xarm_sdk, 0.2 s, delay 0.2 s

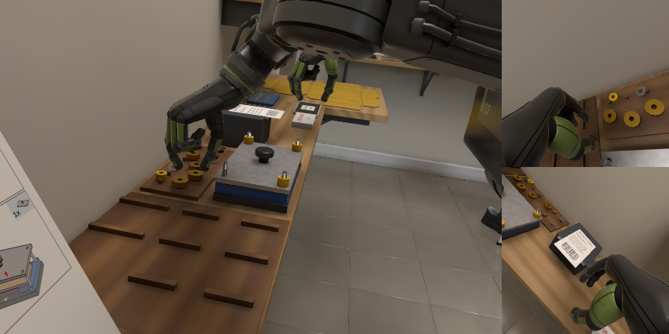R 384 -365 113, 0 0 -100, 97 26 0, 43, tips 15 18 125, 24 75 126, 6 76 125, -10 40 66, -22 39 60. L 534 60 66, -1 5 -100, -94 -34 -1, 14, tips 15 -27 124, 15 -67 125, 6 -43 75, -10 -40 66, -21 -39 60. Base. Camera 330 717 327, 15 -92 -35, -98 -20 10
right.set_servo_cartesian([384.1, -364.7, 112.8, -180.0, 0.2, 104.8])
right.set_gripper_position(376)
right.move_thumb(15.1, 18.0, 124.7)
right.move_index(23.8, 75.3, 125.6)
right.move_middle(6.1, 75.7, 125.5)
right.move_ring(-9.8, 40.2, 66.3)
right.move_little(-21.6, 38.9, 59.7)
left.set_servo_cartesian([533.7, 60.1, 66.1, -179.4, 2.7, -70.1])
left.set_gripper_position(120)
left.move_thumb(14.9, -26.6, 124.1)
left.move_index(15.3, -66.9, 125.0)
left.move_middle(6.3, -43.5, 74.7)
left.move_ring(-9.9, -40.1, 66.2)
left.move_little(-21.4, -39.0, 59.9)
base.move(0.0, 0.0, 0.0)

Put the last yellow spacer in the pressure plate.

right.set_servo_cartesian([384.0, -365.4, 112.5, -180.0, 0.1, 104.8])
right.move_thumb(15.2, 18.0, 124.7)
right.move_index(23.8, 76.0, 125.5)
right.move_middle(6.0, 75.9, 125.3)
right.move_little(-21.4, 38.8, 59.7)
left.set_servo_cartesian([595.4, 23.1, 56.4, -179.9, -9.1, -37.8])
left.set_gripper_position(117)
left.move_thumb(15.1, -27.0, 124.2)
left.move_index(15.2, -67.0, 125.0)
left.move_middle(6.2, -43.5, 74.7)
left.move_ring(-9.8, -40.1, 66.6)
left.move_little(-21.1, -39.8, 59.4)
base.move(0.1, 0.0, 0.0)
